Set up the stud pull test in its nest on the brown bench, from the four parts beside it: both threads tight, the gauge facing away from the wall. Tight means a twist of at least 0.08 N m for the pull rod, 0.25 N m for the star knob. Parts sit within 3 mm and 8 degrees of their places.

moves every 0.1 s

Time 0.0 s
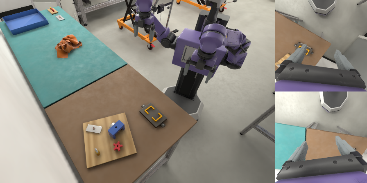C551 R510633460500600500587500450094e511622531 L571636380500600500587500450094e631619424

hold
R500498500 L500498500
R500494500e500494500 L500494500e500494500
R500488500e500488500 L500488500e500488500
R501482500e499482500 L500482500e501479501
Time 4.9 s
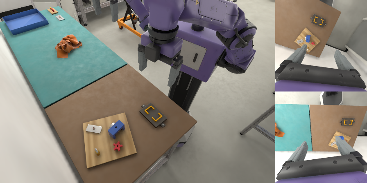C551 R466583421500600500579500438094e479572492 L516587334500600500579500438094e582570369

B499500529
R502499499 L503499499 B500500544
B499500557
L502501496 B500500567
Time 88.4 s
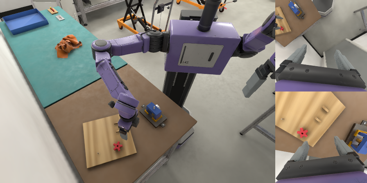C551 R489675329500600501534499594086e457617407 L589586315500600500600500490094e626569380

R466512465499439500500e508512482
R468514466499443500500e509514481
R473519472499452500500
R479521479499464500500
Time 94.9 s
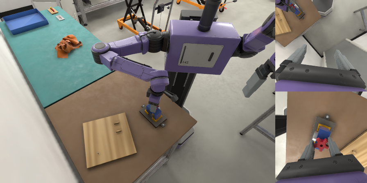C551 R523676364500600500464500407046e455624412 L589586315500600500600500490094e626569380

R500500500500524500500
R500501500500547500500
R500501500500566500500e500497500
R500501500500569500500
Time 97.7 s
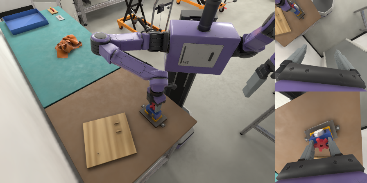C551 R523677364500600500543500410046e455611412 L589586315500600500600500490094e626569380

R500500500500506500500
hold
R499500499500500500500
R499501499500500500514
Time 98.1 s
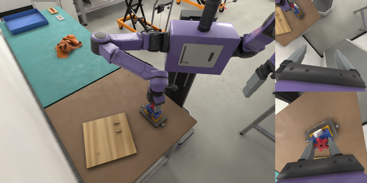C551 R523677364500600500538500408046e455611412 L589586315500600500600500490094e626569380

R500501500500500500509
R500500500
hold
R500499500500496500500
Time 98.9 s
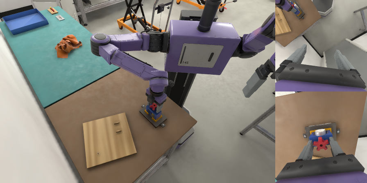C551 R523677364500600500575500434055e455612412 L589586315500600500600500490094e626570380

R500500500500429500500e499508499
R500500500500429500500
R500500500500429500500
R500500499500429500500
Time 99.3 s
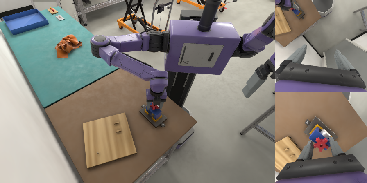C551 R523677363500600500599500514055e455615412 L589586315500600500600500490094e626569380

R500500499500429500500e499506500
R501500500500429500500
R501500500500429500500
R500499500500428500500e498509500
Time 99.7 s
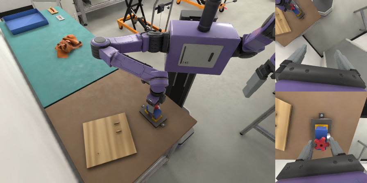C551 R523677363500600500553500585055e455616412 L589586315500600500600500490094e625570379

R500500500500428500500
R500500501500429500500
R500501500500429500500
R500500500500429500500
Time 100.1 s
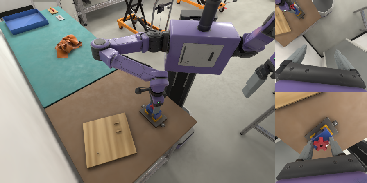C551 R523677363500600500469500595055e455619412 L589586315500600500600500490094e626569380

R500500500500429500500e499507501
R500500500500429500500
R500500501500429500500
R500500500500429499500
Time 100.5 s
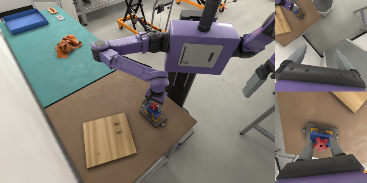C551 R523677363500600500407499538055e455621412 L589586315500600500600500490094e626570380

R500500500500429499500e499507501
R500500500500429500500
R500500500500429500500
R501500500500429500500
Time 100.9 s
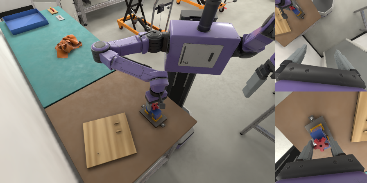C551 R523677363500600500411500454055e455623412 L589586315500600500600500490094e626570380

R501499499500429500500e501507500
R500500500500433500500
R500500500500453500500
R500500500500476500500
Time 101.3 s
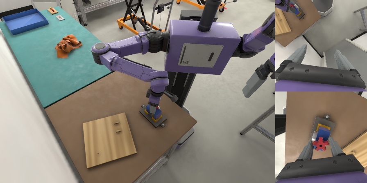C551 R523677363500600500471500404055e455625411 L589586315500600500600500490094e626569380

hold
hold
R500500500
R500500500500500500460
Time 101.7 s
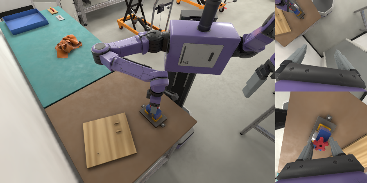C551 R523677363500600500477500403055e455625411 L589586315500600500600500490094e626569380

R500500500500500500460
R500500500500500500460
R500500500500500500490
R500500500500504500490
R500500500500523500490
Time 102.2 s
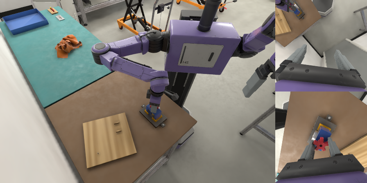C551 R523677363500600500476500403046e455625411 L589586315500600500600500490094e626569380

R500500500500545500500
R499500500500562500500e499496502
R500500500500567499500
R500500501500568500500
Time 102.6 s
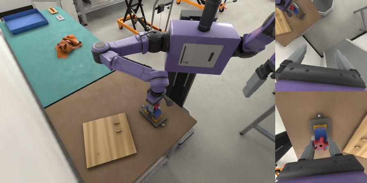C551 R523677363500600500423500436046e455624412 L589586315500600500600500490094e626569380

R500500501500568500500
R500500501500567500500e500496501
R500500501500568500500
R500500500500567500500
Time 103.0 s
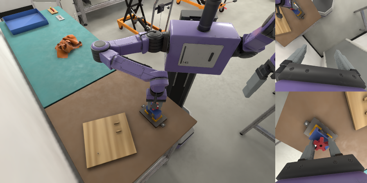C551 R523677363500600500401500513046e455622412 L589586315500600500600500490094e626570380

R500500500499568500500
R500500500499568500500e500495501
R501500500499568500500
R501500500500567500500
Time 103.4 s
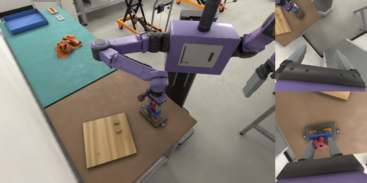C551 R523677364500600500442500582046e455619412 L589586315500600500600500490094e626570380

R501500500500567500500e499498500
R501500500500568500500
R501500500500568500500
R500500500500568500500
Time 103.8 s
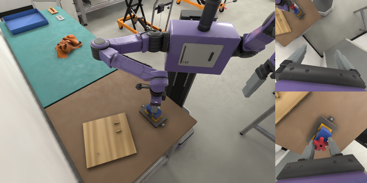C551 R523677364500600500521500598046e455618412 L589586315500600500600500490094e626569380

R500500500500568500500
R500500499500568500500e501494500
R500500499500568501500
R500500499500567501500e501496498
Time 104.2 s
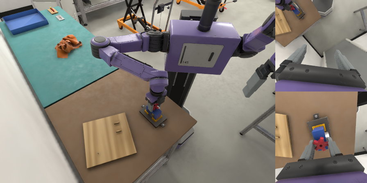C551 R523677364500600500586500551046e455616412 L589586315500600500600500490094e626569380

R500500499500567500500
R500500499500567500500
R500500499500568500500e501493500
R500500499500568501500
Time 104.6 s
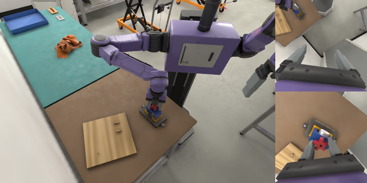C551 R523677363500600500596500471046e455613412 L589586315500600500600500490094e626570380

R499500499500568500500e501495500
R499500500500568500500
R499500500500564500500
R500500500500545500500
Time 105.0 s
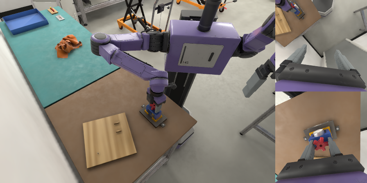C551 R523677363500600500544500410046e455611412 L589586315500600500600500490094e626569380

Re501500499
R500500500500506500500
hold
hold
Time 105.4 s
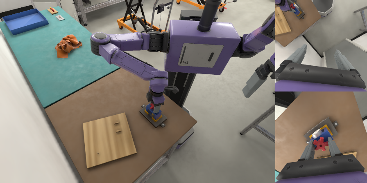C551 R523677363500600500526500403046e456611412 L589586315500600500600500490094e626569380

R500500500500500500514
R500500500500500500509
hold
hold
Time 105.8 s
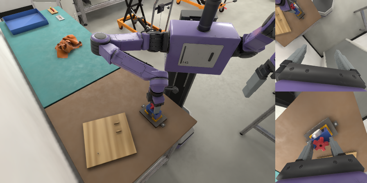C551 R523677363500600500526500403055e456611412 L589586315500600500600500490094e626569380

R500500500500496500500
R500500500500476500500
R500500500500453500500
R500500501500435500500e499508500
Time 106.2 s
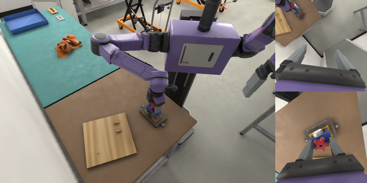C551 R523677363500600500548500412055e455611412 L589586315500600500600500490094e626569380

R500500501500430500500
R500500501500429500500
R500500500500429500500e500507499
R500500500500429500500
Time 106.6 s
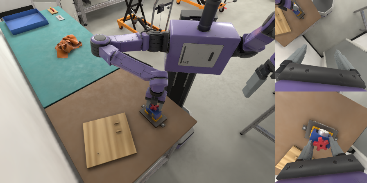C551 R523677363500600500598500479055e455614412 L589586315500600500600500490094e626569380

R500500500500429500500
R500500500500429500500e500506499
R500500500500428501500
R500500500500428501500
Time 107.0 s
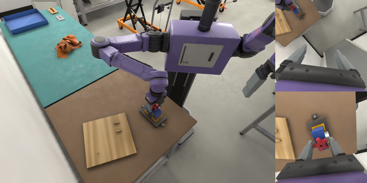C551 R523677363500600500579500561055e455616412 L589586315500600500600500490094e626569380

R500500500500429500500e499507500
R500500500500429500500
R500500500500429500500
R500499500500429500500
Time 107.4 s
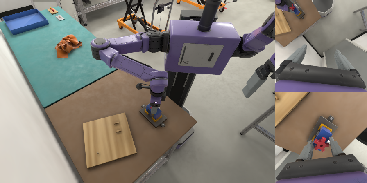C551 R523677363500600500504500600055e455618412 L589586315500600500600500490094e626569380

R500500500500429500500e499508500
R501500500500429500500
R501500500500429500500
R500500500500429500500
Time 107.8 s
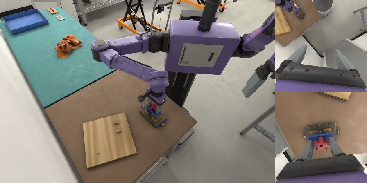C551 R523677363500600500426500567055e455620411 L589586315500600500600500490094e626569380

R500500501500429500500
R500500501500429499500e499507501
R501500501500429499500
R500500500500429500500
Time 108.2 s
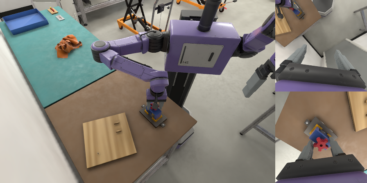C551 R523677364500600500401500487055e455622412 L589586315500600500600500490094e626569380

R500500500499429500500
R500500500499429500500e501507501
R500500500500433500500
R500500500500453500500
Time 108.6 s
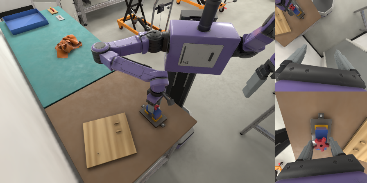C551 R523677364500600500445500416055e454624412 L589586315500600500600500490094e626569380

R500499500500476500500
hold
hold
hold
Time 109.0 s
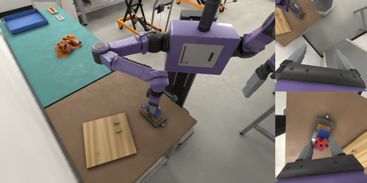C551 R523677363500600500464500407055e454625412 L589586315500600500600500490094e626569380

R500500500500500500460
R500500500500500500460
R500500500500500500460
R500500500500500500490
R500500500500504500490
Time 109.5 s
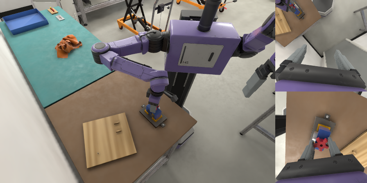C551 R523677364500600500464500407046e454625412 L589586315500600500600500490094e626569380

R500501500500524500490
R500501500500548500500
R500501500500565500500e500497499
R500501500500570500500
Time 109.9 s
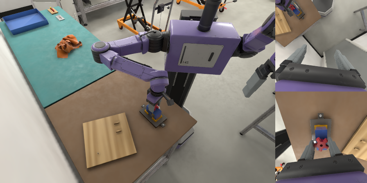C551 R523677363500600500427500432046e454623412 L589586315500600500600500490094e626569380

R500501500500571500500
R500501500500571500500
R500501500500571500500e499496500
R500501500500571500500
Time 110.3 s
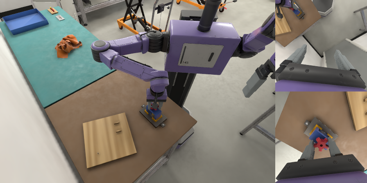C551 R523677363500600500401500512046e455621412 L589586315500600500600500490094e626570380

R500501500500571500500
R500501500500571500500
R500501500500571500500e500495500
R500501500500571500500
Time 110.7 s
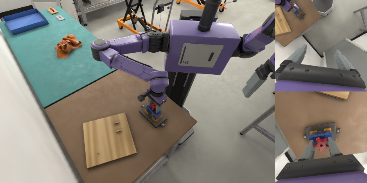C551 R523677363500600500445500583046e455619411 L589586315500600500600500490094e626569380

R500501500500572500500
R500501500500572500500e499497501
R500501500500571500500
R500501500500571500500
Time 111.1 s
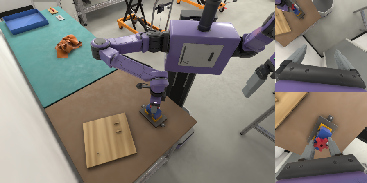C551 R523677363500600500528500596046e455618412 L589586315500600500600500490094e626569380

R500501500500571500500
R500501500500571500500e500495501
R500501500500571500500
R500501500500571500500
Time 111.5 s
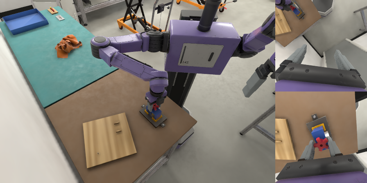C551 R523677363500600500591500541046e455616412 L589586315500600500600500490094e626569380

R500501500500571500500e500495501
R500501500500571500500
R500501500500571500500
R500501500500571500500e501494500
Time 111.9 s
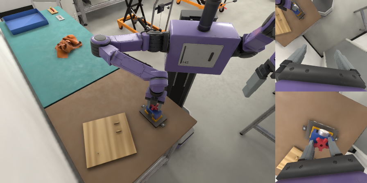C551 R523677363500600500590500457046e455613412 L589586315500600500600500490094e626569380

R500501500500571500500
R500501500500568500500
R500501500500548500500
hold
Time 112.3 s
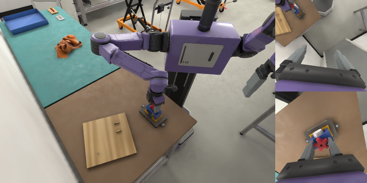C551 R523677364500600500531500405046e455611412 L589586315500600500600500490094e626569380

hold
hold
hold
R500500500500500500500
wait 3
